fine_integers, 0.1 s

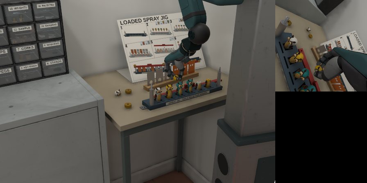R 375 107 80, 16 -20 -97, 79 61 1, 18, tips 15 29 124, 24 61 125, 6 62 125. Base. Camera -722 516 551, 89 -20 -42, -23 -97 -2
37516,10699,7994,12879,26003,-1604,1756,1468,2879,12438,2353,6063,12532,605,6207,12513,0,0,0

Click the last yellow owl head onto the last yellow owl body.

37445,4581,9017,14775,24861,-2080,263,1549,4542,11985,2192,5090,12209,551,5515,12149,-1,0,-6
